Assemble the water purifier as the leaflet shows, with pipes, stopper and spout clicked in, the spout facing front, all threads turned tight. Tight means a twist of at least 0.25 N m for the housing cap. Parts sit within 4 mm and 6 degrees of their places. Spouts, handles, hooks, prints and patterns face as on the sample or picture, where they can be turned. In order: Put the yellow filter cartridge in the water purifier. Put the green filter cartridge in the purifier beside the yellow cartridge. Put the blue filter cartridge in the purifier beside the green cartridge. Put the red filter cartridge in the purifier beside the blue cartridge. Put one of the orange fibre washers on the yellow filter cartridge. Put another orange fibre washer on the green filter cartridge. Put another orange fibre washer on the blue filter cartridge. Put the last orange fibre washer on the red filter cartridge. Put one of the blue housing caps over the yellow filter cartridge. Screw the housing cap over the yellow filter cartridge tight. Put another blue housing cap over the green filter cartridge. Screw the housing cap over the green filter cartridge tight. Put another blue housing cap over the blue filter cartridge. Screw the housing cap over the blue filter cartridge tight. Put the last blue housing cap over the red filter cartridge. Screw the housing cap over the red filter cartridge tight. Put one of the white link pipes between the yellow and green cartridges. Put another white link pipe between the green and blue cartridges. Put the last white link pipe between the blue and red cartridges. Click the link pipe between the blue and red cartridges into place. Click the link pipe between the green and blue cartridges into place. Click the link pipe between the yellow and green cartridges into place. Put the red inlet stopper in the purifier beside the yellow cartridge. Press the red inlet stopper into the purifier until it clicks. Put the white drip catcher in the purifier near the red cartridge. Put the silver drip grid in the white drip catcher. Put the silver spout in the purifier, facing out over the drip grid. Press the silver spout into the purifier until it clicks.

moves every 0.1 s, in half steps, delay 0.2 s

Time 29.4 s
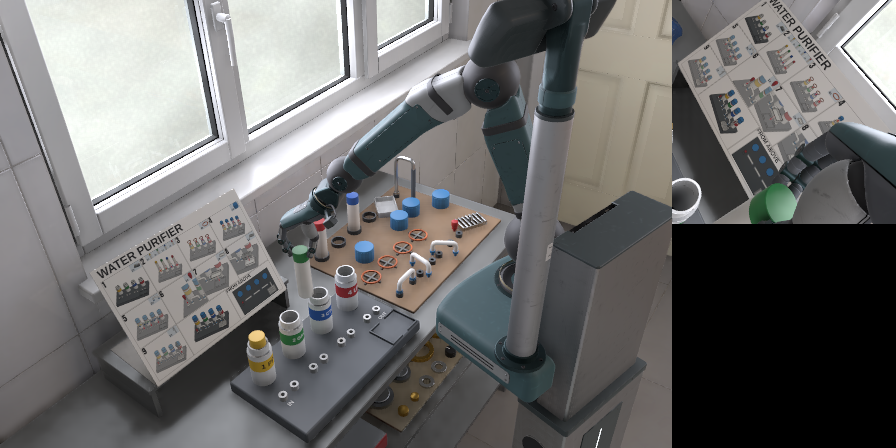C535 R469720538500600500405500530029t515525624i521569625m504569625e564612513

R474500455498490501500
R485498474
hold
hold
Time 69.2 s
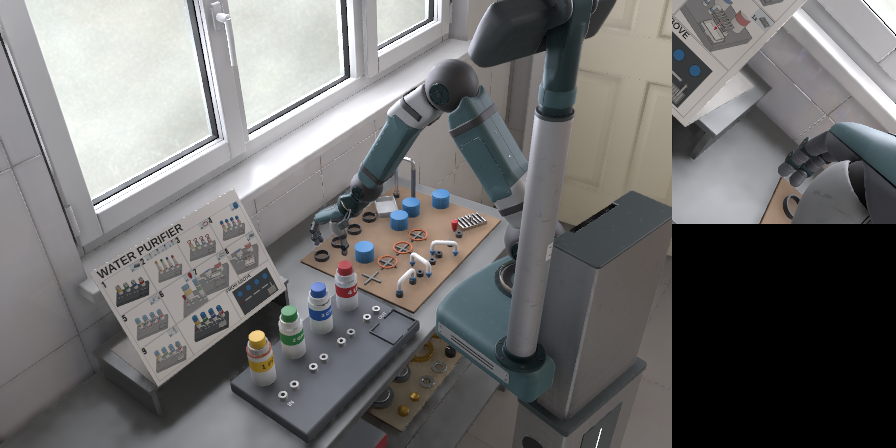C535 R486747581500600499422501562070t515504624i521589625m504589625e551623535

R549554587501520502500
R551554587503520501500
R550554585502518499500
R544548577502516499500
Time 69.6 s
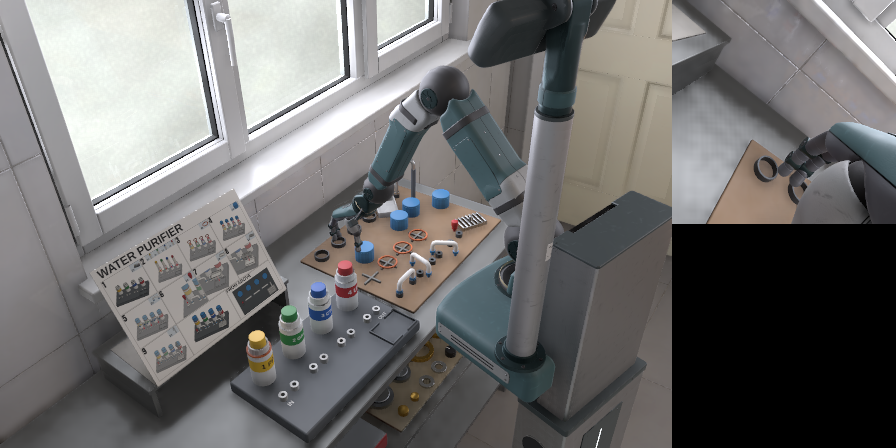C535 R497760602500600499434500575070t515504624i521589625m504589625e550631547

R538542564502514499500
R529530546502510499500
R518518529
R509506514500502500500
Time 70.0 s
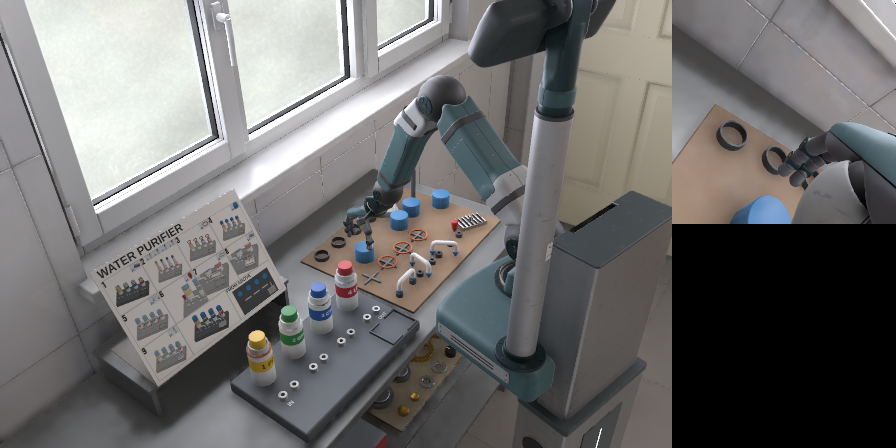C535 R506770618500600499443501582070t515504624i521589625m504589625e551641559

R504502505500502500500
hold
hold
R500510500
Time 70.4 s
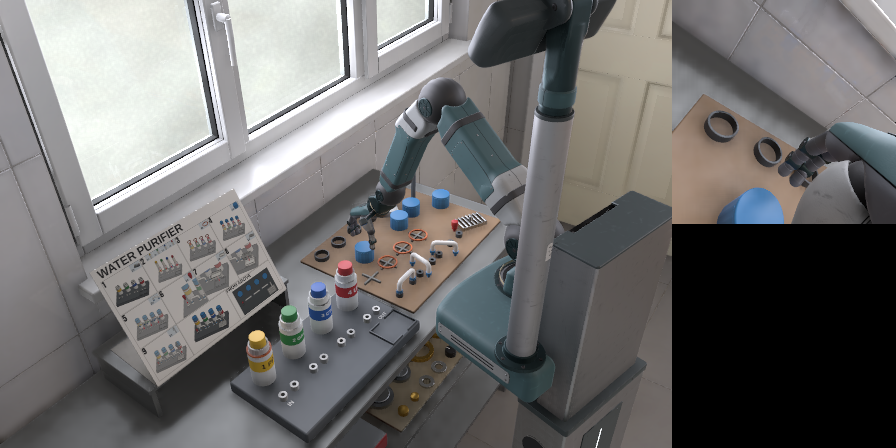C535 R507772620500600500444500583070t515504624i521589625m504589625e551643562

R501522502
R501534502
R500540500
R500534500
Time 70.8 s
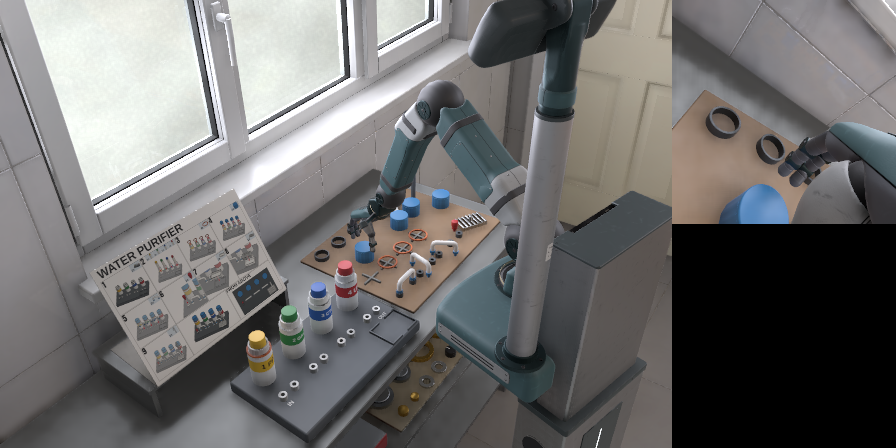C535 R507775621500600500444500583070t515504624i521589625m504589625e551645563

R500522500
hold
hold
hold
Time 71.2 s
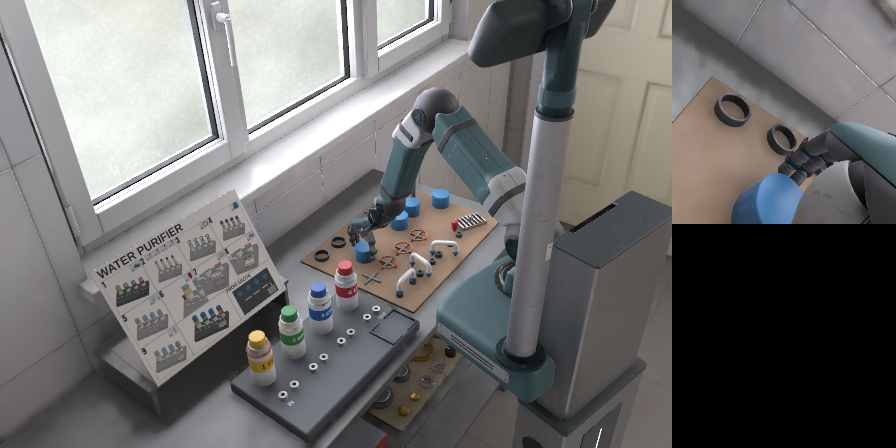C535 R508781621500600500444501583070t515504624i521589625m504589625e549650566

Rt500505500i500495500m500495500
R500500500
Rt500505500i500495500m500495500
Rt500504500i500495500m500495500
Rt500504500i500495500m500495500
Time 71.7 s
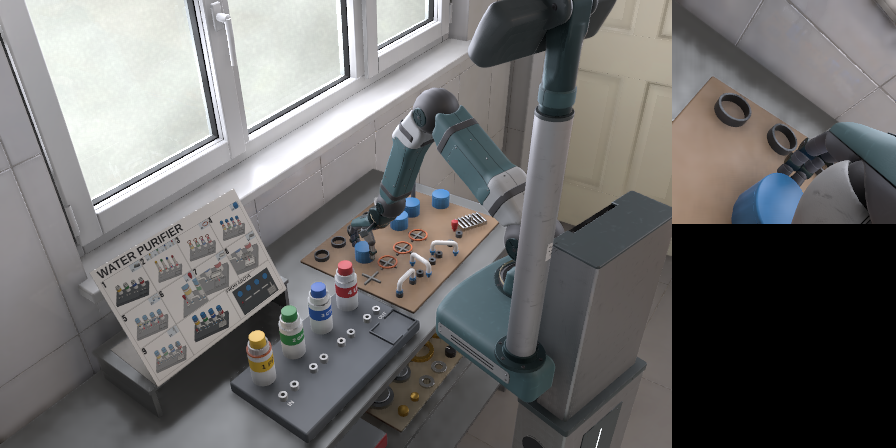C535 R508781621500600500444500583063t515507624i521585625m504585625e549650566

Rt500504500i500495500m500495500
Rt500504500i500495500m500495500
Rt500499500i500499500m500495500
Rt501500500m501500500
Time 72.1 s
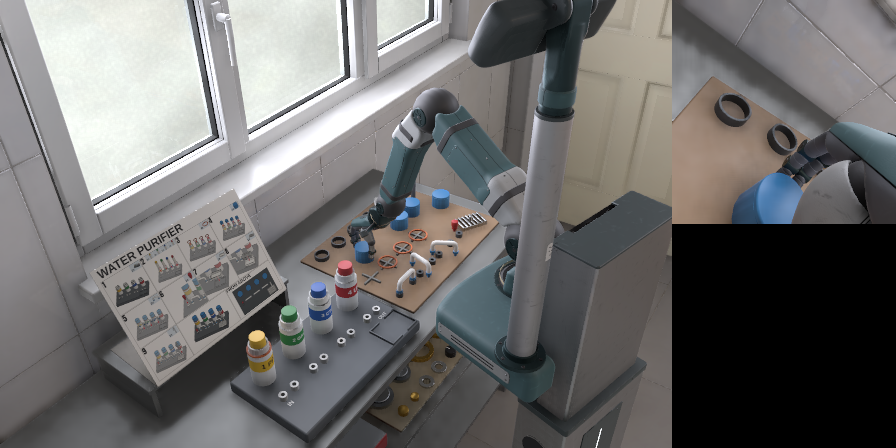C535 R508781621500600500444500583053t515512624i521580625m504580625e549650566

Rt500508499i500495499m500499499
Rt501517498i500490499m500497499
Rt501522497i500487498m500494499
R499498498t501520497
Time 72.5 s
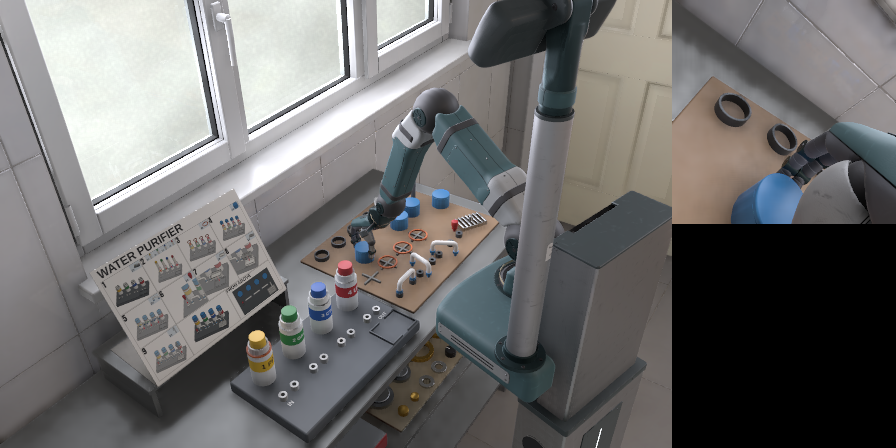C535 R508781621500600500444500583050t515512624i521578625m504578625e549650566

R497494499t501520497i499485498m500492499
R492494497500498500500
R486498494
R486502494500498500500
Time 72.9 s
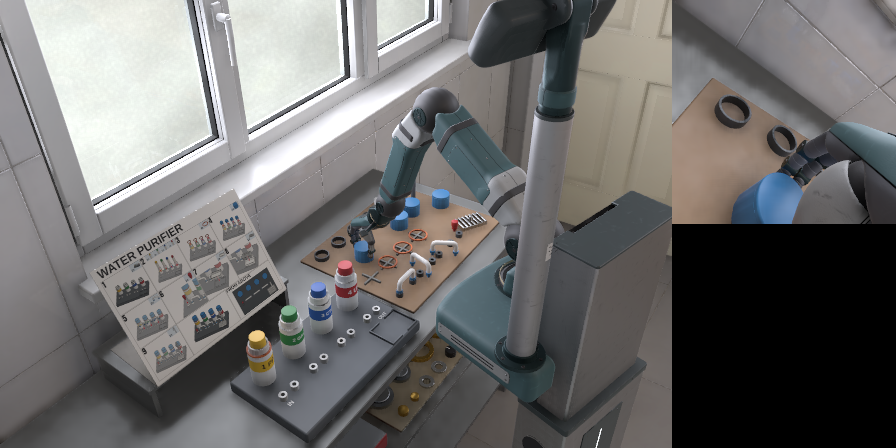C535 R507781621500600500444500583049t515514624i521577625m504577625e549650565

R492506497
hold
hold
hold
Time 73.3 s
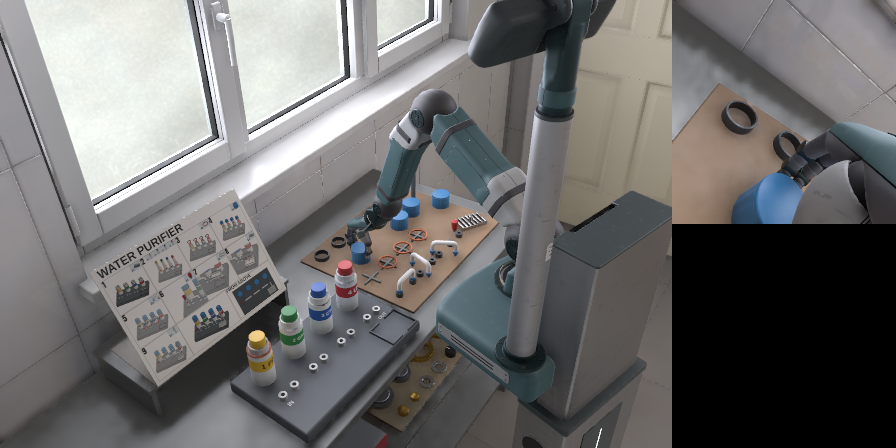C535 R505781620500600500443500582048t515513624i521577626m504577625e548650565

Rt501516498i500490498m500495499
Rt500505500i500496500m500498500
Rt500499500i500501500m500501500
Rt500497500i500503500m500503500
Rt500496500i500505500m500505500
Rt500489500i500513500m500513500
Rt500493500i500510500m500511500
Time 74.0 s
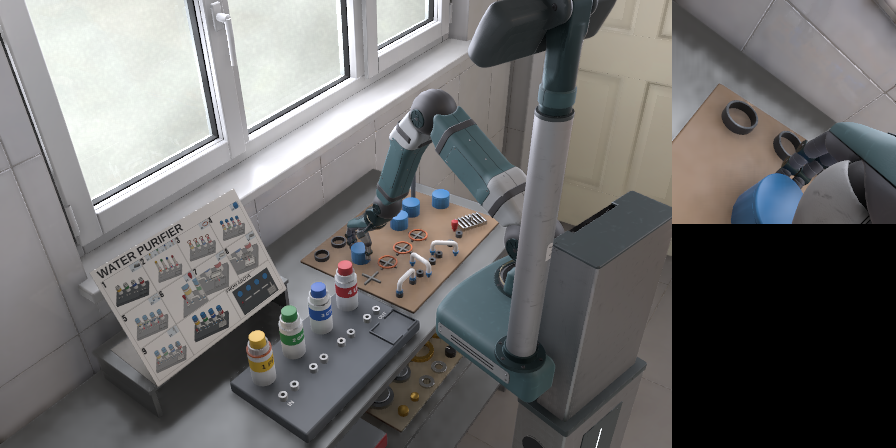C535 R505781620500600500443500582054t515510624i521580626m504579626e548650565

hold
Rm500501500
R500494500
R502486499
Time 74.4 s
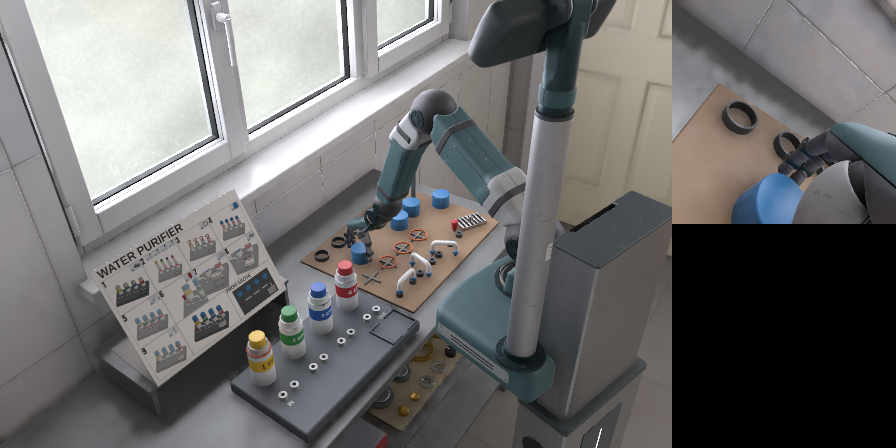C535 R505781620500600500443500582072t515503624i521590626m504590626e548651565

R511474495501502502500t500501500
R523468489499506503500
R542472482497510504500
R559484476497514504500
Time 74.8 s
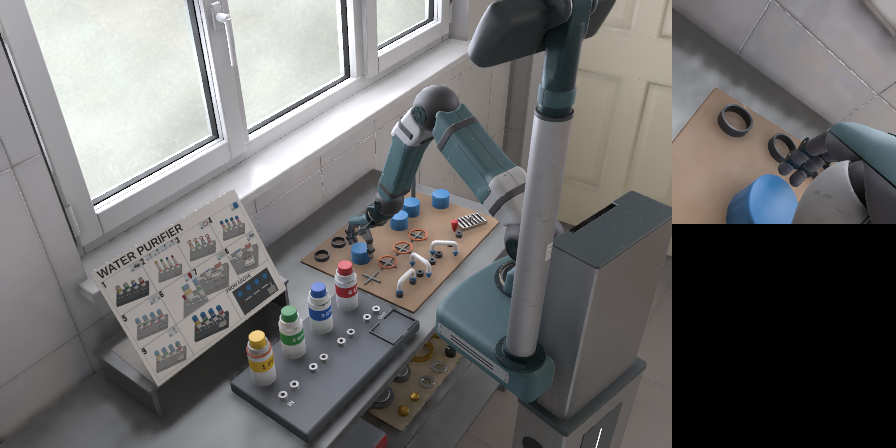C535 R506777619499600500444500583072t515503624i521590626m504590626e549648564

R565504473495516504500
R559520476495516504500
R543524484497512504500
R528524489498508501500
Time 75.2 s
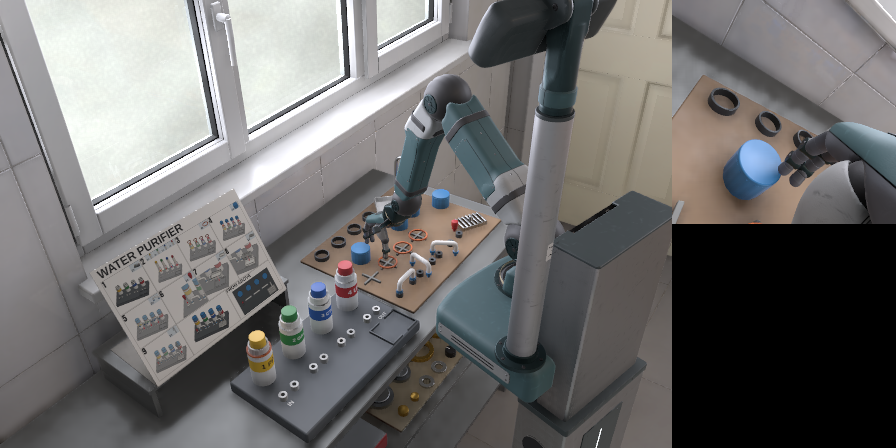C535 R519776613496600498454500589072t515504624i521590626m504590626e554642562

R514520493i500494500
R505516496496500497500i501492501
Ri502490501
Ri502490501
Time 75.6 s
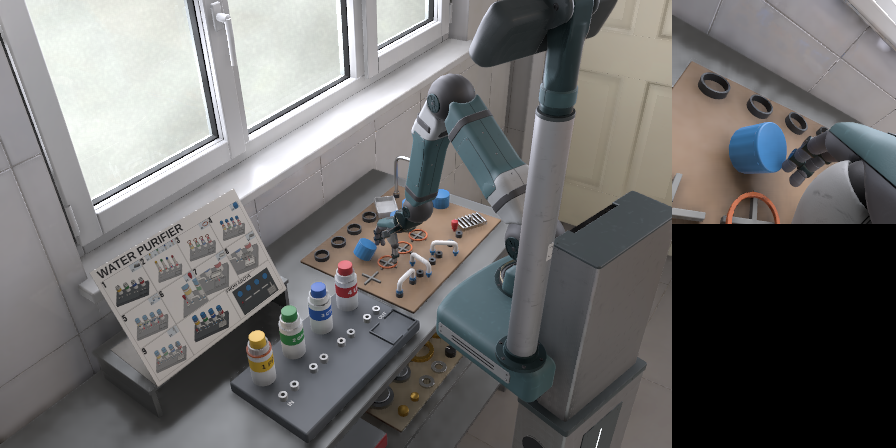C535 R524778612493600499459498591074t515504624i519596624m504590626e556642564

Ri503490501
Ri503492501
Ri502497501
Ri501500500
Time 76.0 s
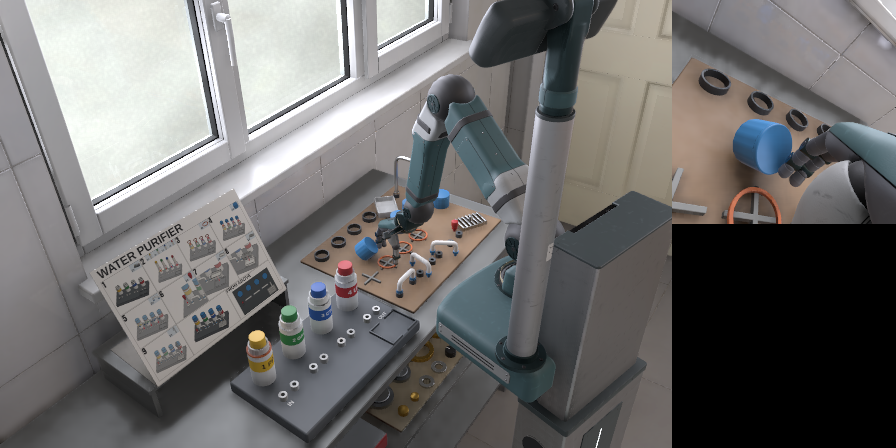C535 R524779612493600499459498591070t515504624i520587625m504590626e556643564

Ri501503500
Ri500505500
Ri499505500
hold
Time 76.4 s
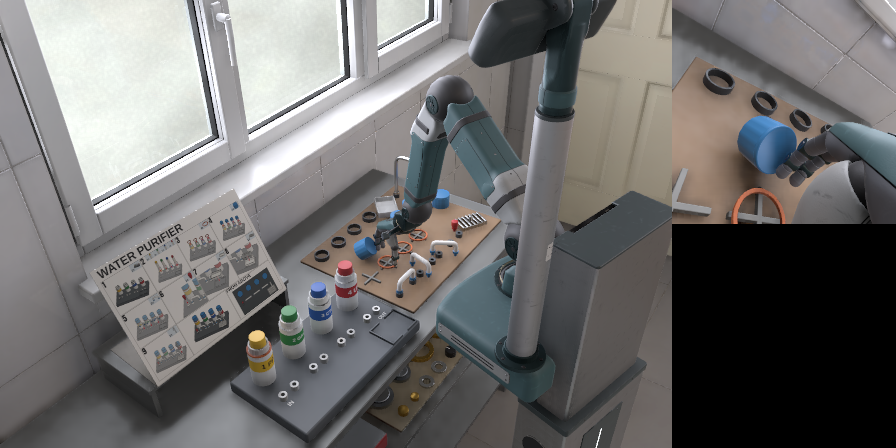C535 R524779612494600498458500591069t515504624i522586626m504590626e556643564

hold
hold
hold
hold
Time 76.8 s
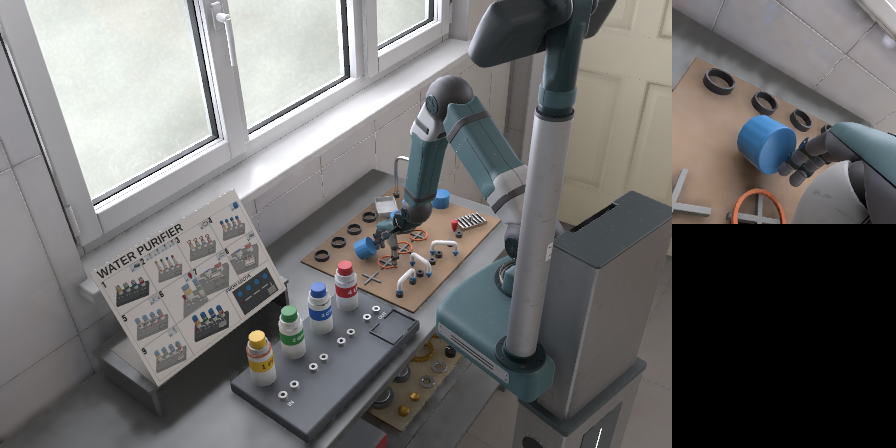C535 R523779612494600498458500591071t515504624i521590626m504590626e556643564

hold
hold
hold
hold
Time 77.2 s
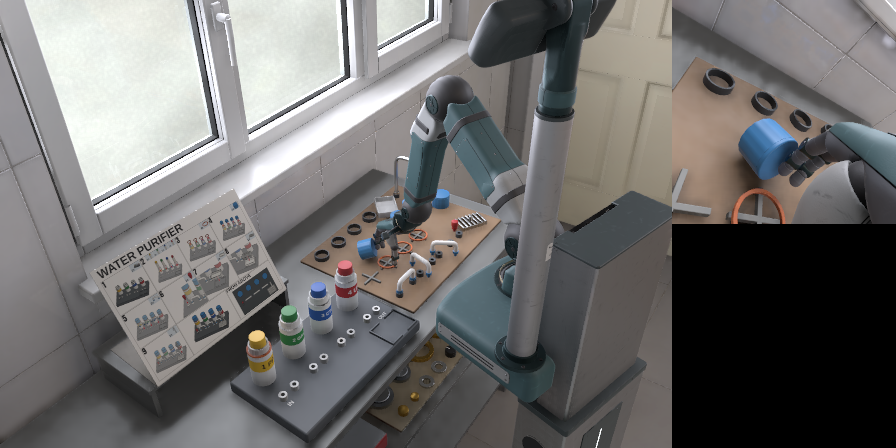C535 R523779612494600498458500591071t515504624i521590626m504590626e556643564

hold
hold
hold
hold
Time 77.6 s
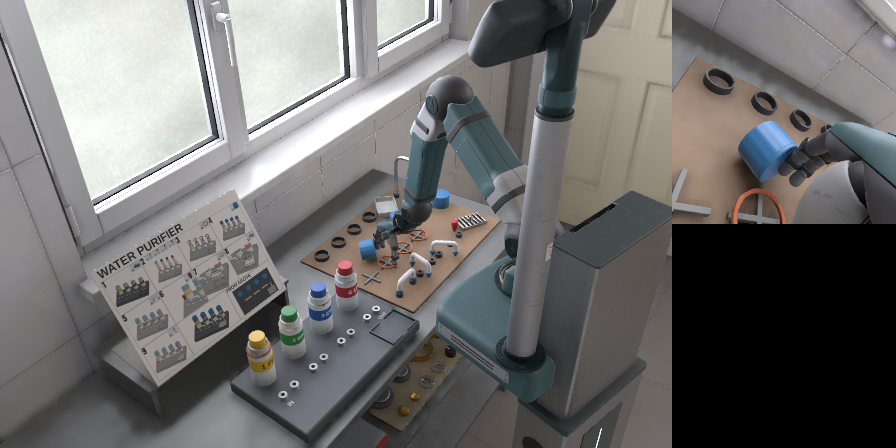C535 R524779612494600498458500591071t515504624i521590626m504590626e556643564

hold
hold
hold
hold
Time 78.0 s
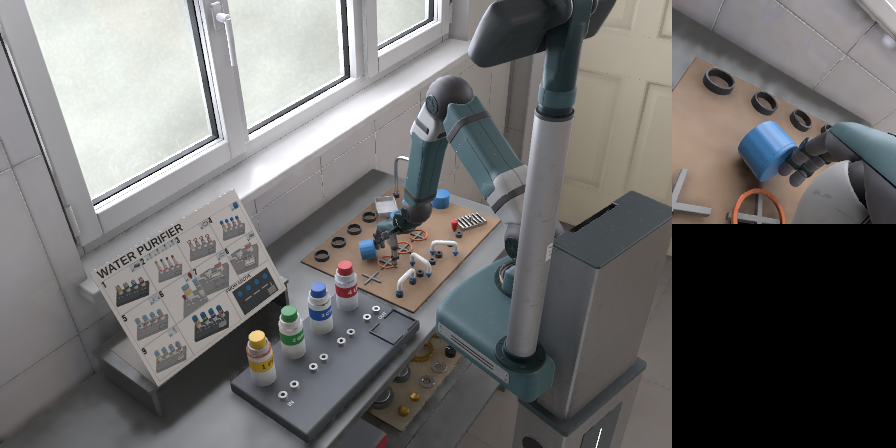C535 R523779612494600498458500591071t515504624i521590626m504590626e556643564

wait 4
R496496500
R494490501
R491488500500498500500
R488488499
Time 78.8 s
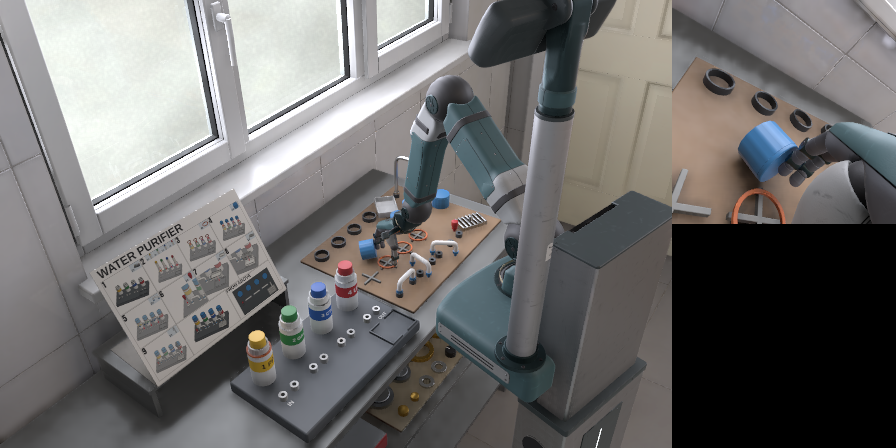C535 R523779612494600497458500591071t515504624i521590626m504590626e556643564

R487488502500498500500
R487490502500498500500
R487490500500498500500
R485492501500496500500
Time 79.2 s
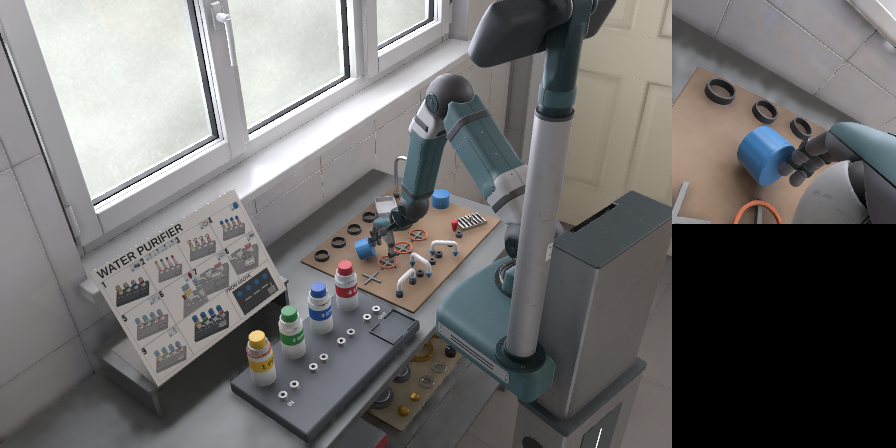C535 R521776612494600497457500590071t515504624i521590626m504590626e555641563

R485492501
R485494501500498500500
R482496500500496500500
R482496500
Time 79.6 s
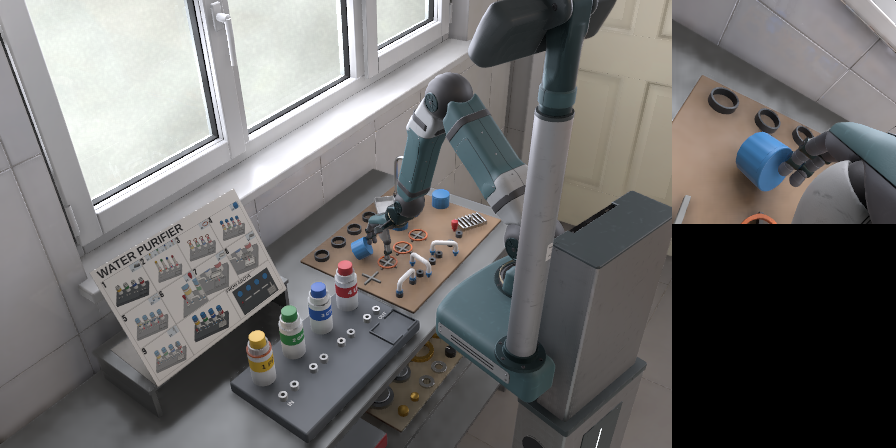C535 R518774612494600497455500589071t515504624i521590626m504590626e555640561

R487498500500498500500
R489498501500498500500
hold
R496500500
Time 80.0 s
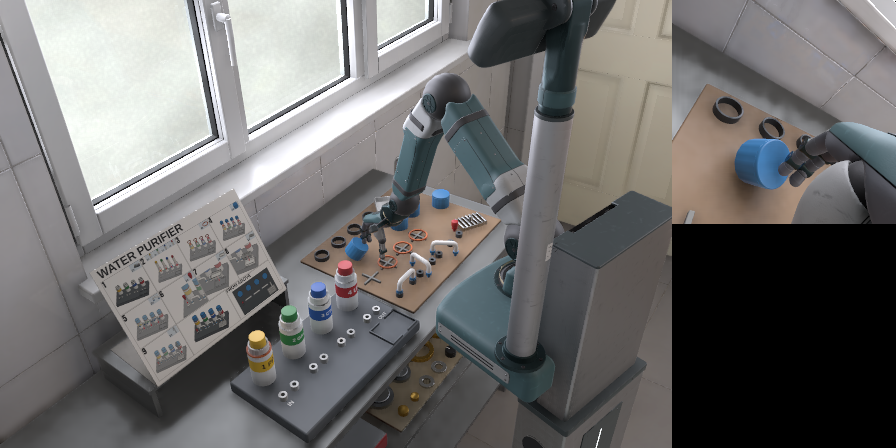C535 R514773612494600497453500588071t515504624i521590626m504590626e553640561

hold
hold
R511506499501500497500
R521512499503498496500
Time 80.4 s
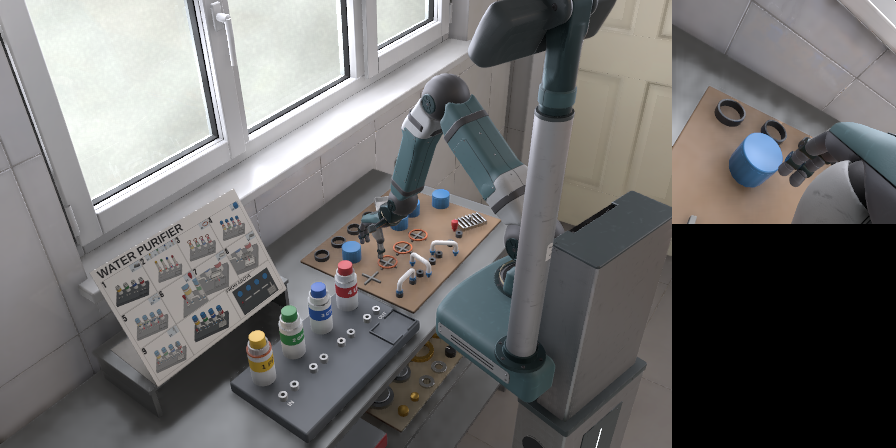C535 R513773612494600497452500588071t515504624i521590626m504590626e553641560

R532518498505498496500
R539520497504498494500
R534518497502498495500
R525514497502498495500
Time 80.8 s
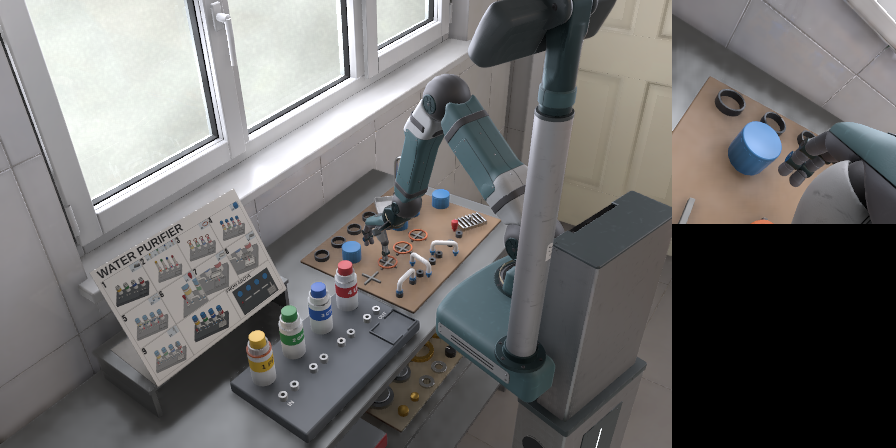C535 R518776612496600499451499587071t515504624i521590626m504590626e554642562

R515508499
hold
hold
R500500500
